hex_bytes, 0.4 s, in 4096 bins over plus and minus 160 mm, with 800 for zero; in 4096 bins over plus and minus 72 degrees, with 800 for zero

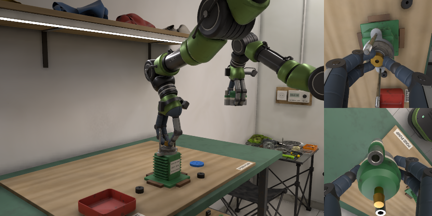R 300 116 1172, 0 100 0, 14 0 -99, 49, tips 0 -33 145, 12 33 146, -12 33 146. L 20 223 915, -5 100 6, 62 8 -78, 9, tips 0 15 144, 12 -12 145, -12 -11 145. Base. Camera 366, 0 12 99, 100 0 0

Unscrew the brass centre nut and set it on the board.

800800800800800800BB680080080080080080080080080080C80A7F87FC7AC35CFFF8007EC7F38008127F68008127F6800800800
